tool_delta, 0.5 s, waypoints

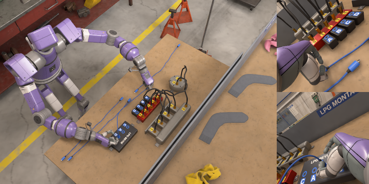R -179 1565 691, 77 41 49, 54 0 -84, 15, tips 17 25 106, 17 68 107, 6 43 74, -10 40 66. L 21 1615 1090, 0 100 0, -62 0 79, 0, tips 18 -36 103, 19 -57 104, 6 -43 72, -10 -40 65. Base. Camera 1639, -2 84 55, 100 3 0

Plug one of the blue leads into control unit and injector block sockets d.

R500500501500500500501t500500500i500500500m500500499r500500499 L502501529500500501501t499499504i500502504m500500502r500500501 B500500500
